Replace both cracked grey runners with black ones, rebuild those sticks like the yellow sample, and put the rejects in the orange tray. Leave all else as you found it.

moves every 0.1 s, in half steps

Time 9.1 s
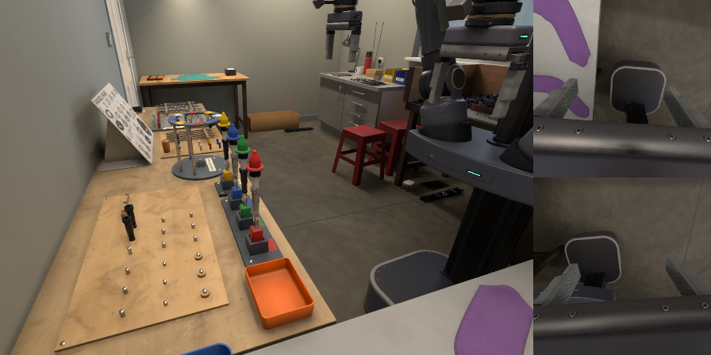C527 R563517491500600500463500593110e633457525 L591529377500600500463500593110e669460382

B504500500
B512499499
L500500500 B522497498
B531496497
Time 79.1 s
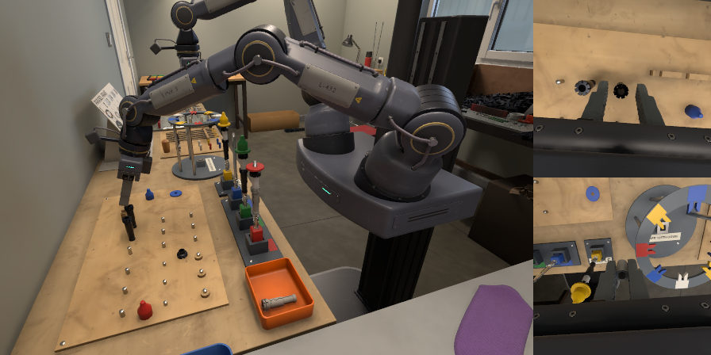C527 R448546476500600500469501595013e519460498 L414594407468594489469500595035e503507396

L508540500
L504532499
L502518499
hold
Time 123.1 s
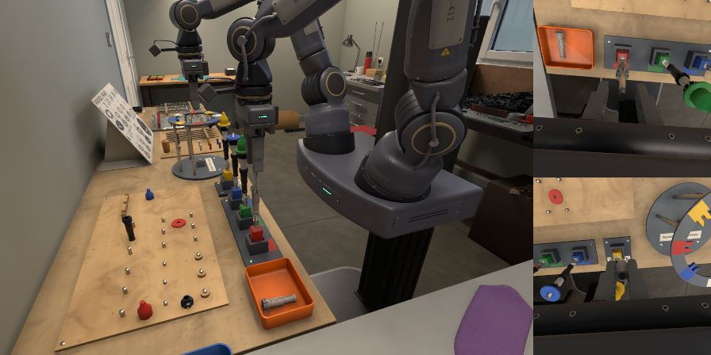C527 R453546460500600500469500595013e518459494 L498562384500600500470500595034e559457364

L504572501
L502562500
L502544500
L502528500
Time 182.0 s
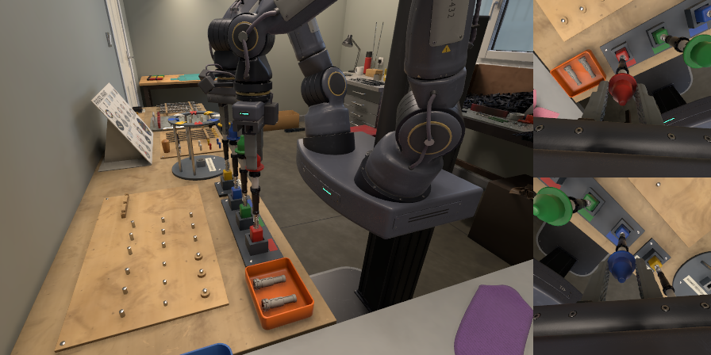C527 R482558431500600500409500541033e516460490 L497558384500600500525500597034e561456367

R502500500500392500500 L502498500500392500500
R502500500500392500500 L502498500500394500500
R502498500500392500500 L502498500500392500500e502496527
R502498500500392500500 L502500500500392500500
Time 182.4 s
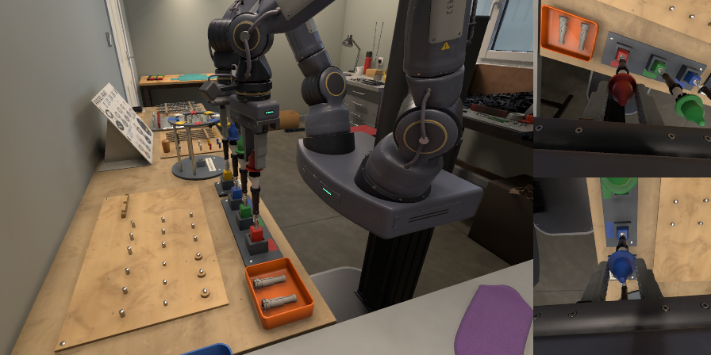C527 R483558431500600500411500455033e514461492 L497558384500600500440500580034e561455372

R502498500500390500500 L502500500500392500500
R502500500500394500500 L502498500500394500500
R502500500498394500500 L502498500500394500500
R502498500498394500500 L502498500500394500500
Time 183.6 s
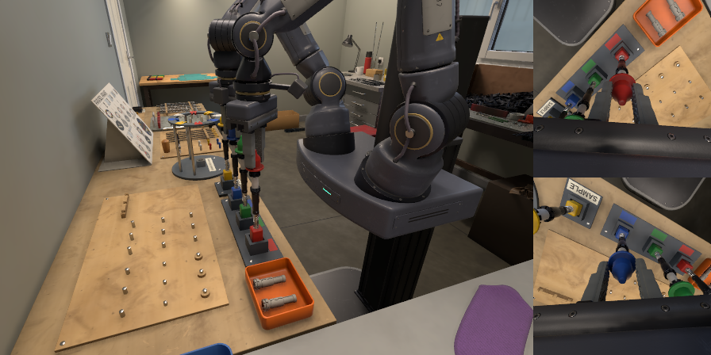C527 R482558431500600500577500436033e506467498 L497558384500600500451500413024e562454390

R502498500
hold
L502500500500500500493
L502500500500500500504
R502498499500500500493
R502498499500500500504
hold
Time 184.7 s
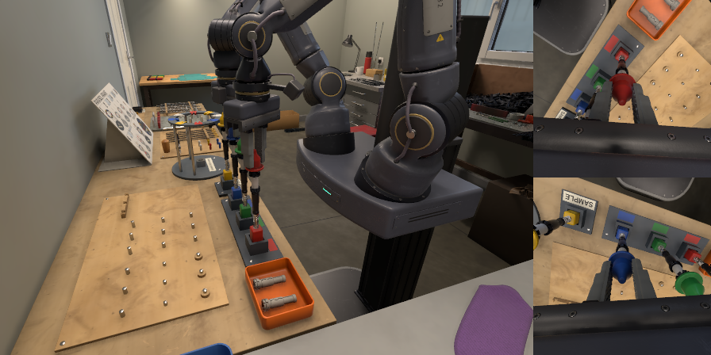C527 R482558431500600500559500419024e507466498 L497558384500600500431500428024e561454388

R502498500500598500500 L502500499500598500500
R502498500500606500500 L502500499500606500500
R502498499500606500500 L502500500500606500500
R502498500500606500500 L502500500500606500500
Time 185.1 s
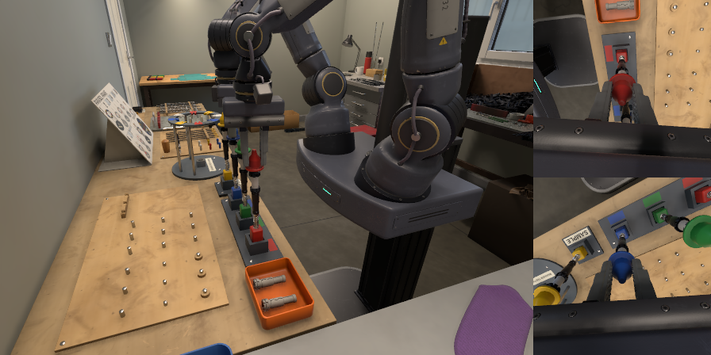C527 R482558431500600500486500401024e510464495 L497558384500600500400500497024e562454380

R502498500500608500500 L502500500500608500500
R502498500500608500500 L504500501500608500500
R502498500502608500500 L504500501500608500500
R502498500502608500500 L502500500500608500500
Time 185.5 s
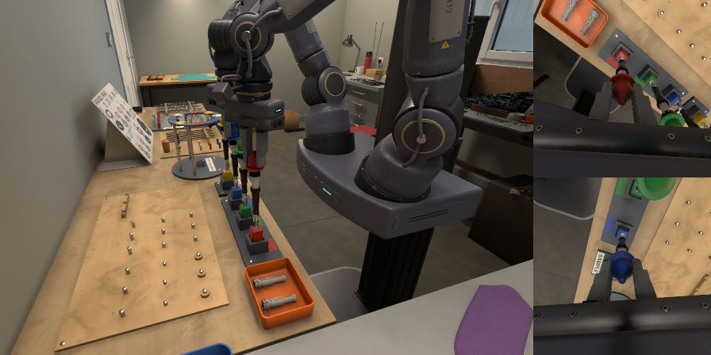C527 R482558431500600500420500440024e513462493 L497558384499600500427500569024e562455374

R502498500500608500500 L502500499500606498500
R502498500500610500500 L502500499500608498500
R504498501500606500500 L502500500500608500500
R504500501500610500500 L502500500500610500500
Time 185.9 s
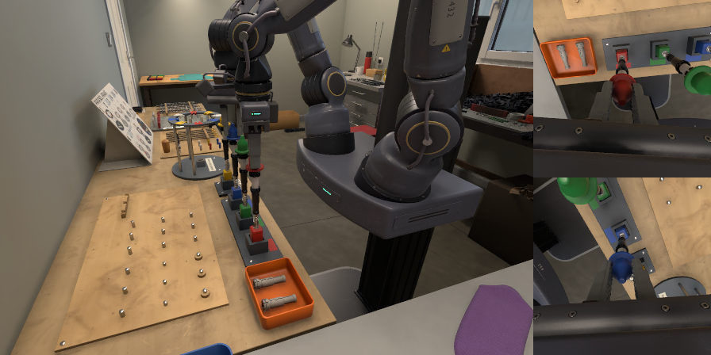C527 R482558431500600500401500516024e516460491 L497558384500600500499500600024e561456369

R502500500500608500500 L502500500500608500500
R502500500500606498500 L502500500500606500500
R502500500500608498500 L502500500500606500500e497502489
R502500500500608500500 L502500500500608500500
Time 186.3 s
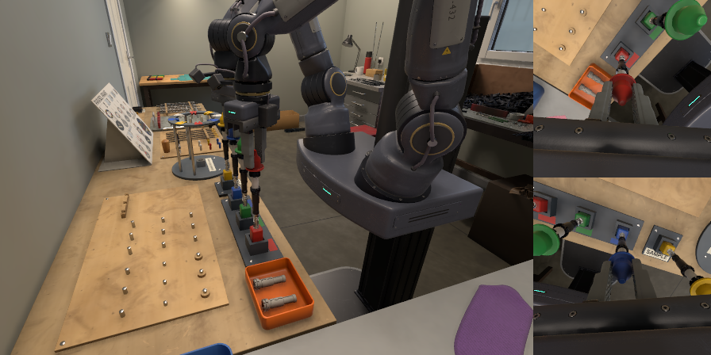C527 R482558431500600500442500581024e518459489 L497558384500600500570500572024e560456365

R502500500500610500500 L502500500500610500500
R502500500500608500500 L502500500500608500500
R502500499500608500500 L502500499500608500500
R502500499500608500500 L502500499500610500500
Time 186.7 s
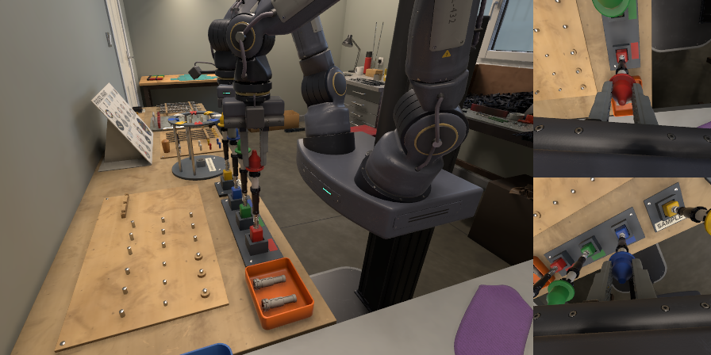C527 R482558431500600500517500598024e520457486 L497558384500600500600500500024e560457361

R502500500500610500500 L502500500500610500500
R502500500500608500500 L502500500500606502500
R502500500500608500500 L502500500500608502500
R502500500500606500500 L502500500500608500500
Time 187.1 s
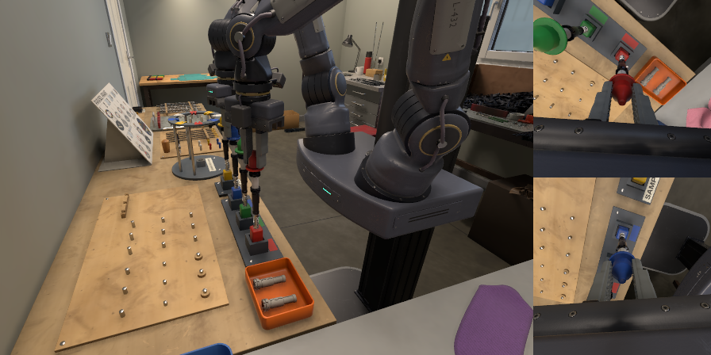C527 R482558431500600500582500557024e522456484 L497558384500600500570500429024e559459358

R502500500500604500510e504498493 L502500500500604500510
R502500500500588500509 L502500500500588500509
R502500500500564500500 L502500500500562500500
R502500500500514500500 L502500500500514500500
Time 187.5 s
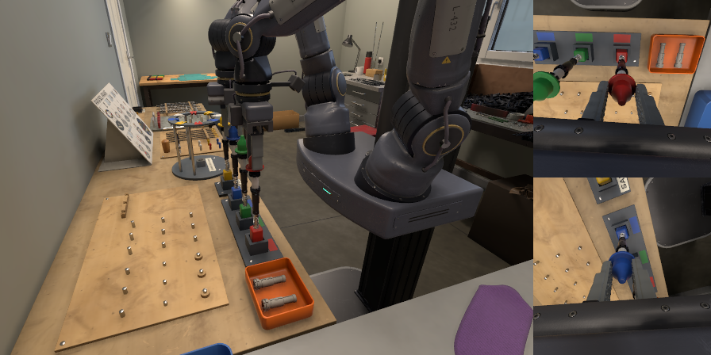C527 R482558431500600500600500505024e523456482 L497558384500600500523500403034e558460355

R502500500500464500500 L502498500500464500500
R502500500500424500500 L502498500500424500500
R502498500500402500500 L502498500500402502500e505492522
R502498500500392500500 L501498502500392502500
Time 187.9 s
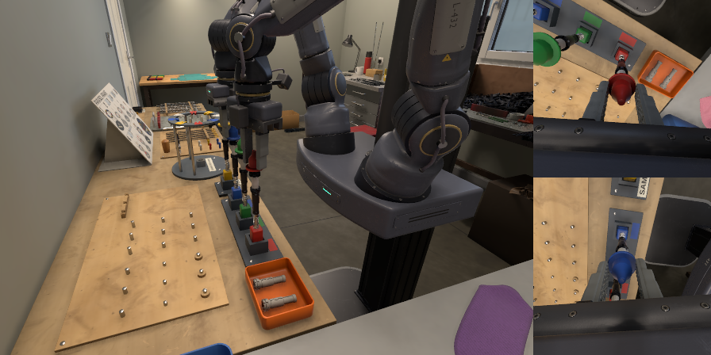C527 R482558431500600500586500551033e522457484 L497558383500600500565500424033e559459357

R502498500500392500500 L501498502500392500500
R502500500500390500500 L502500500500390500500
R502498500500392500500 L502500500500392500500
R503498503500394500500 L502498500500394500500
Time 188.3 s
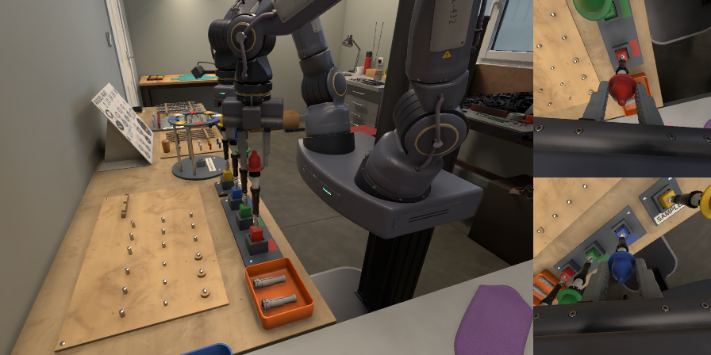C527 R482558431500600500524500597033e520457486 L497558384500600500600500493033e560458361

R502498500500394500500 L502498500500392500500
R502500500500390500500 L502500500500392500500
R502500500500392500500 L502500500500392500500
R502500500500394500500 L502500500500394500500
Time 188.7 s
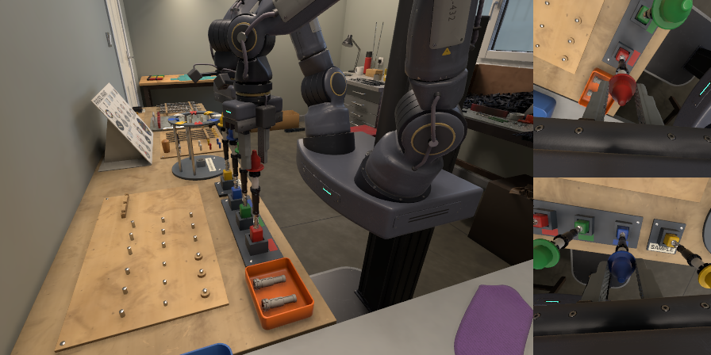C527 R482558431500600500440500580033e518459488 L497558384500600500568500573033e560457364

R502498500500392500500 L502498500500392500500
R502498500500392500500 L502498500500392500500
R502498500500392500500 L502498500500392500500e502494525
R502500500500392500500 L502498500500392500500
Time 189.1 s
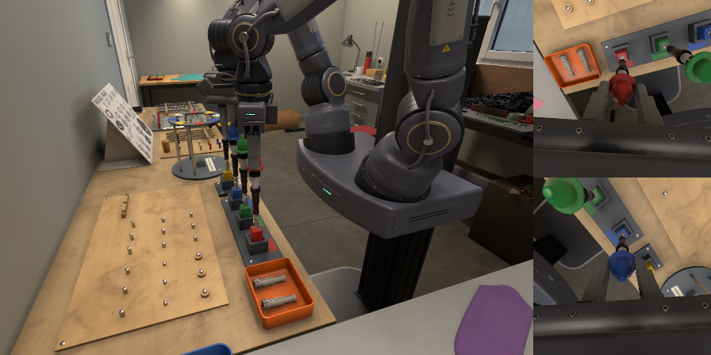C527 R483558431500600500401500513033e515460490 L497558384500600500495500600033e561456368

R502500500500392500500 L502498500500392500500
R502498500500392502500 L502500500500394500500
R502498500500392502500 L502500500500392500500
R502498500500392500500 L502500500500392500500
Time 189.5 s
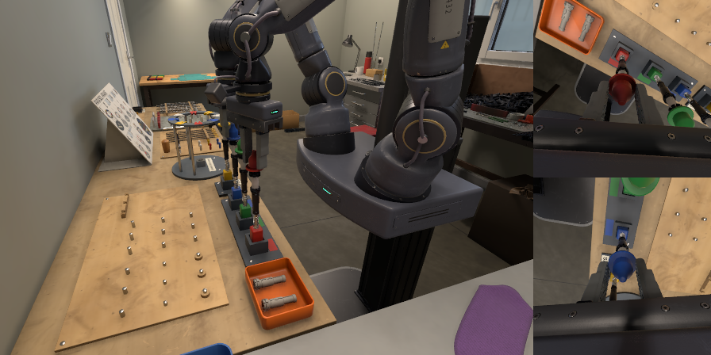C527 R483558431500600500421500438033e513461493 L497558384500600500426500567033e561455373

R502500500500394500500 L502498500500394500500
R502500500500394500500 L502498500500392500500
R502498500500394500500 L502498500500392500500
R502498500500392500500 L502500500500394500500
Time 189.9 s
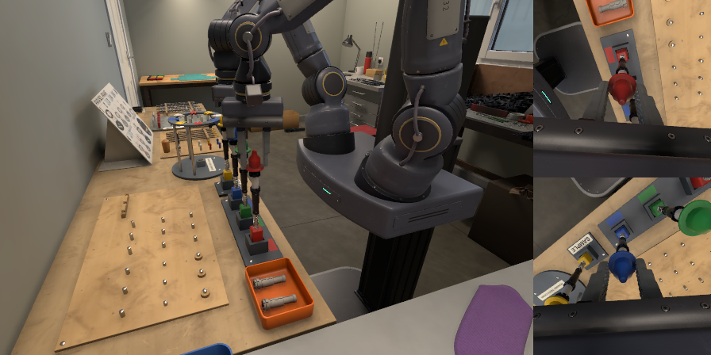C527 R482558431500600500488500401033e510463495 L497558384500600500400500494033e561454378

R502500500500392500500 L502500499500394500500e501498539
R502500500500392500500 L502498499500392500500
R502498500500396500485e480516516 L502498500498396500485
R502498500500412500500 L502500500498414500500
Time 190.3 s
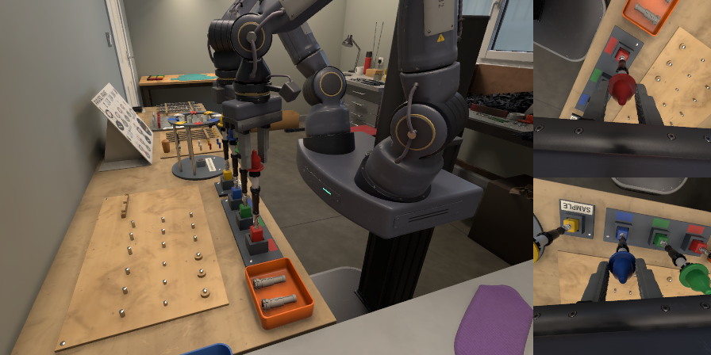C527 R483558431500600501560500420033e507466497 L497558384501600500432500427033e561454387

R502500500500432500500 L502500500500432502500
R502498499498462500500 L502498500500462502500
L502498500500488500500
hold
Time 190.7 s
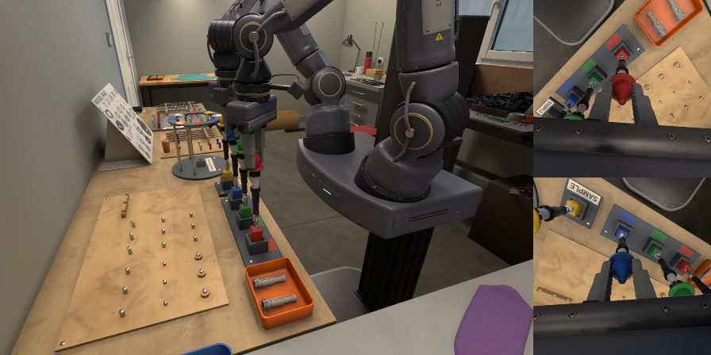C527 R482558431500600500578500437024e505467499 L497558384500600500451500413024e561454391

hold
R502498499500500500493 L504498499500500500493
R502498499500500500504 L504498499500500500504
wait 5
R502498499
hold
hold
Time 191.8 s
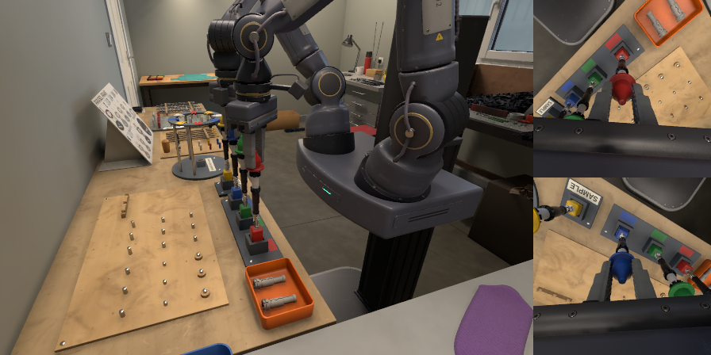C527 R482558431500600500578500437024e505467499 L497558384500600500451500413024e562454390

R502498499500524500490 L502498500500526500490
R502498499500552502500 L502500500500552500500
R502498499500578502500 L502500499500578500500
R502498499500598500500 L502500499500598500500
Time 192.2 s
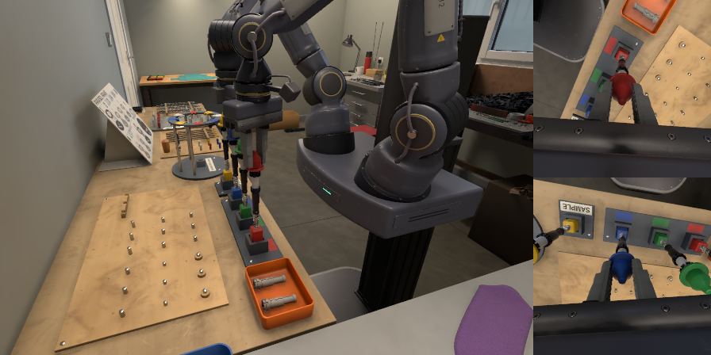C527 R483558431500600500544500410024e507466497 L497558384500600500419500441024e561454386

R502498499500606500500 L502500499500606500500
R502498500500608500500 L502500499500608500500
R502498500500610500500 L502500499500608500500
R502498500500610500500 L502500500500608500500
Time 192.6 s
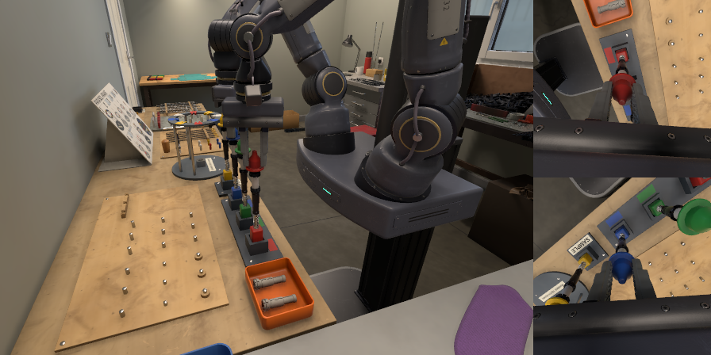C527 R482558431500600500467500405024e510463495 L498558384500600500401500515024e561454378

R502498500500608500500 L502500500500608500500
R504498501500610500500 L502500500500610500500
R504498501500608500500 L502500500500608500500
R504498501500608500500 L502500500500608500500
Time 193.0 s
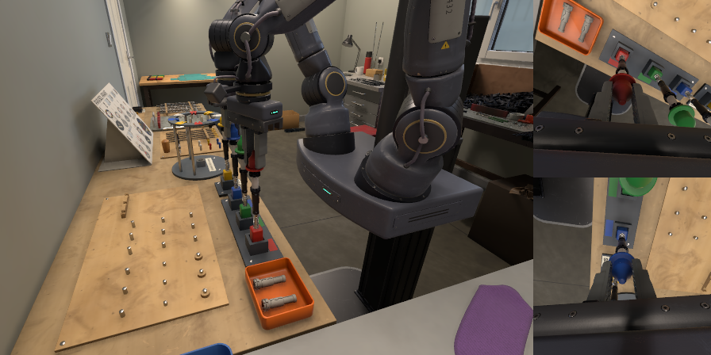C527 R483558431500600500414500448024e513461492 L497558384500600500434500575024e561455372

R502498500500610498500 L502500500500610500500
R502498500500606498500 L502500500500606500500
R502498500500610498500 L502500500500608500500
R504498501500610498500 L502500500500610500500
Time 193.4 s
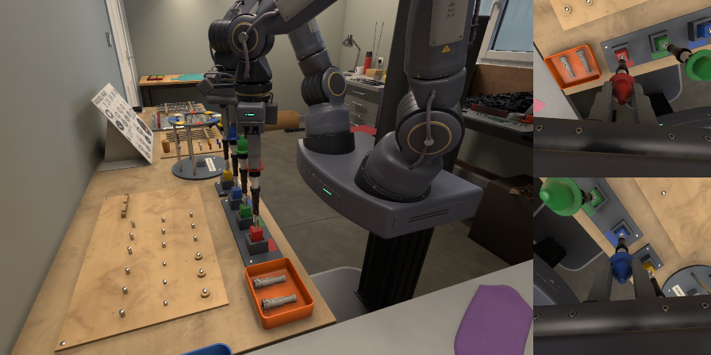C527 R482558431500600500406500535024e516460490 L497558384500600500518500598024e561456368

R504498501500608498500 L502500500500608500500
R504498501500606498500 L502500500500608500500
R504498499500608498500 L502500500500608500500
R504498499500608500500 L502500500500606500500e498504489
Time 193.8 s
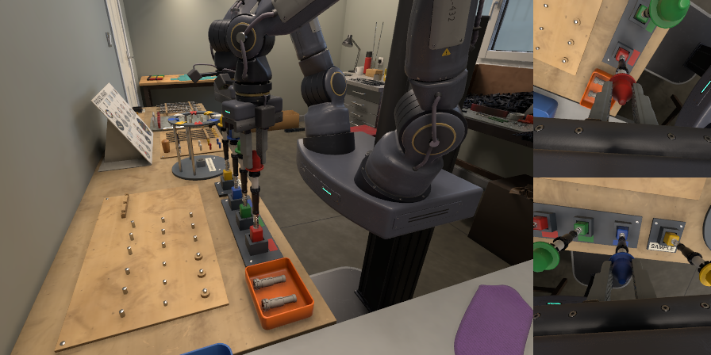C527 R483558431500600500459500591024e518458488 L497558384500600500582500557024e560457363

R502500499500606500500 L502500500500606500500
R502500500498608500500 L502500500500610500500
R502500500498608500500 L502500500500608500500
R502500500500610500500 L502500500500610500500
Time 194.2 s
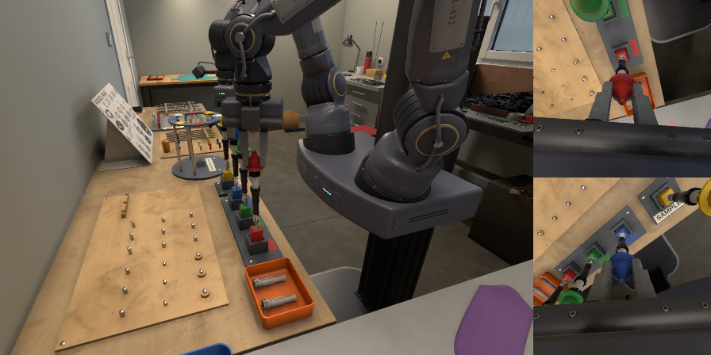C527 R483558431500600500536500593024e520457485 L497558384500600500598500481024e559458361

R502500500500606500500 L502500500500606500500
R502500500500606500500 L502500500500606500500
R502498500500482500500 L502498500500482500500
hold
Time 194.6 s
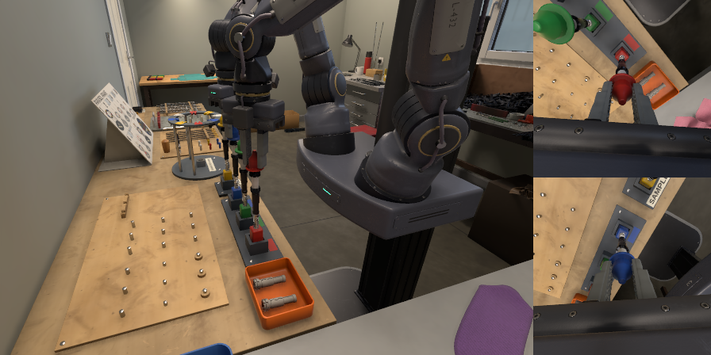C527 R483558431500600500566500575024e522457484 L497558384500600500586500449024e559459358

hold
hold
hold
R502500500500506500500
R502500500500512500500
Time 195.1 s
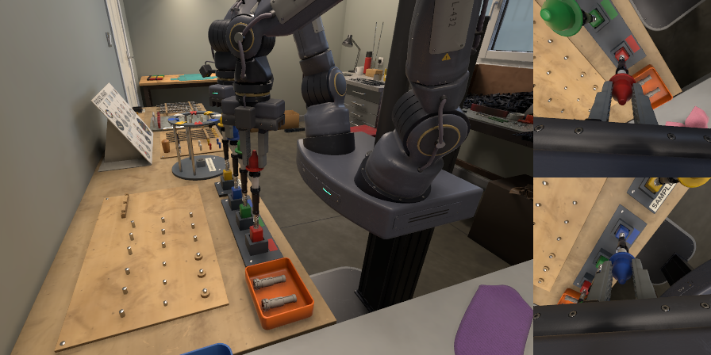C527 R483558431500600500556500583024e521457484 L497558384500600500592500460024e559458359

R502500500500514500500
R502498500500514500500
R502498500500512500500
R502498500500510500500
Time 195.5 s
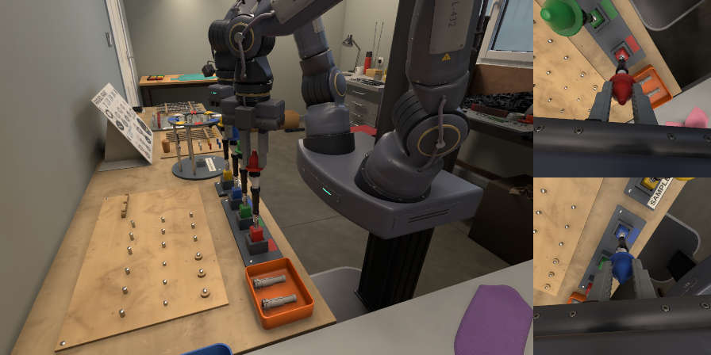C527 R483558431500600500563500578024e521457484 L497558384500600500592500460024e559458359

R502498500500508500500
R502498500500506500500
R502498500500506500500
R502498500500508500500
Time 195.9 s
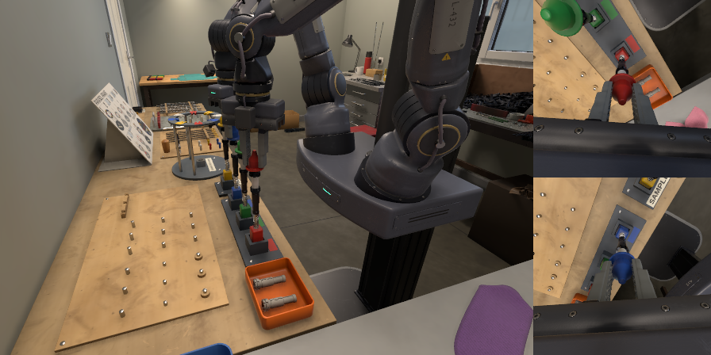C527 R483558431500600500566500575024e521457484 L497558384500600500592500460024e559458359

R502498500500508500500
R502498500500508500500
R502498500500508500500
R502498500500508500500
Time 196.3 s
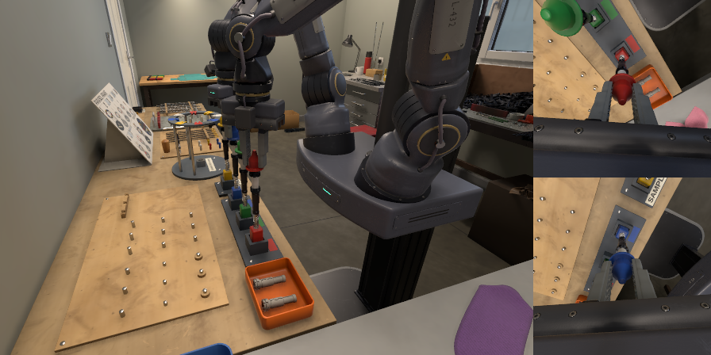C527 R483558431500600500569500572024e522457484 L497558384500600500592500460024e559458359

R502498500500508500500
R502498500500498500500
hold
hold
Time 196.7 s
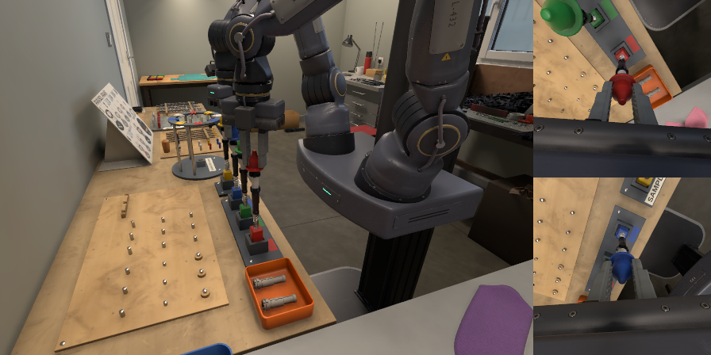C527 R482558431500600500570500571024e522457484 L497558384500600500592500460024e559458359

hold
hold
R502498500500500500514 L502498500500500500514
hold
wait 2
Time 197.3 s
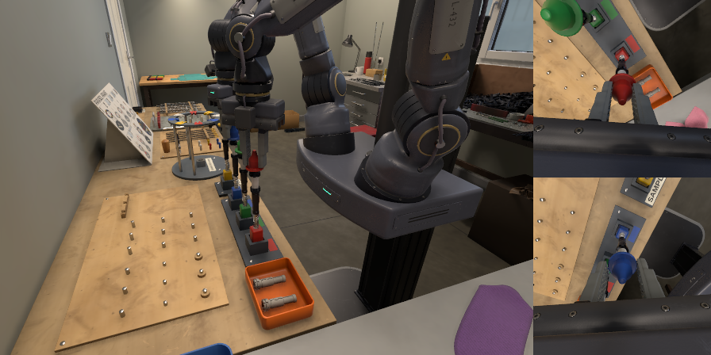C527 R482558431500600500570500572036e522457484 L497558384500600500592500460024e559458359

hold
hold
R502494500 L502494500
R502478500 L502478500
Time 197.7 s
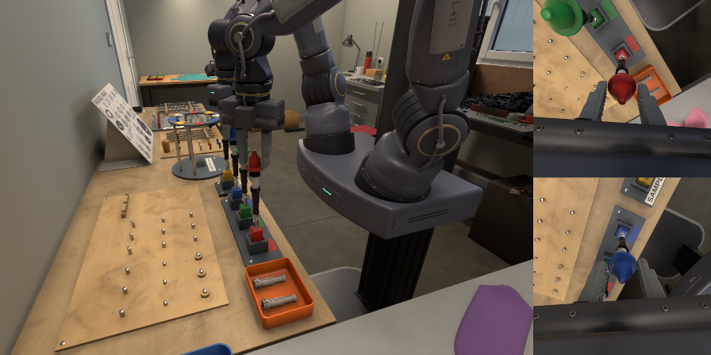C527 R482558431500600500570500572038e522457484 L497558384500600500592500460038e559458359

R502458500500500500540 L502458500500500502540
R502434500500500502540 L502434500500500502540
R502418500500500502540 L502418500500500500540
R504414501500500500540 L502414500500500500540
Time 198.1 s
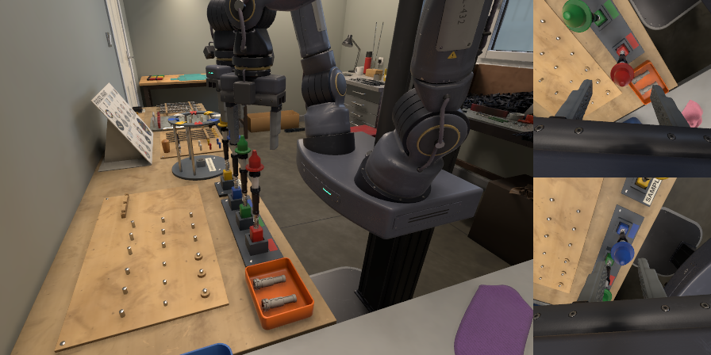C527 R483545431499600500570501572046e526456489 L497545384500600500592500460081e566457358

R502420500500500498540 L501420502500500500529
R502436500500500500540 L502436500
R502456500500500500535 L502456500
R502478500 L502476500
